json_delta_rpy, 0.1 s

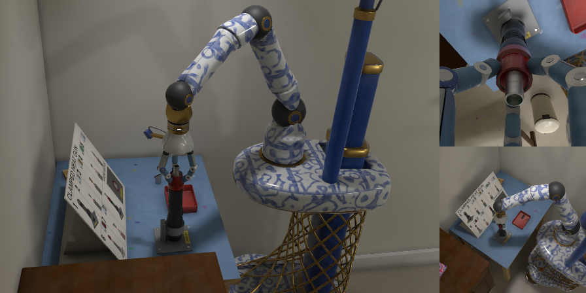R 438 222 242, 1 0 -100, -84 -55 -1, 32, tips 0 -23 146, 22 13 147, -20 12 146. Base. Camera 528 1419 1026, -15 -86 -49, -99 13 7

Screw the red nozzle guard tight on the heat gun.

{"arm": {"rotation": {"roll": 0.0, "pitch": 0.0, "yaw": -6.8}, "grip": 0.12, "thumb": {"thumb_x": 0.0, "thumb_y": 1.2, "thumb_z": -0.8}, "index": {"index_x": -1.1, "index_y": -0.5, "index_z": -0.7}, "middle": {"middle_x": 1.1, "middle_y": -0.7, "middle_z": -0.8}}}
